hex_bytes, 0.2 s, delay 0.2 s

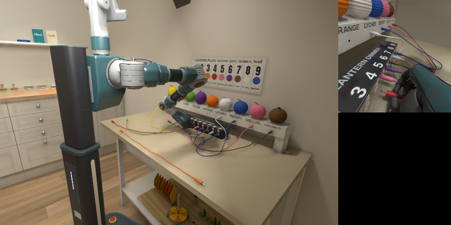R 143 426 1071, 44 88 16, 61 -16 -77, 1, tips 17 35 106, 19 56 108, 7 45 63, -10 43 56, -22 41 51. Base. Camera 442, 1 29 96, 100 -2 0

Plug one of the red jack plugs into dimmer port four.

8277F8812800800800FFF800800800800800800800800800800800800800800800800800800
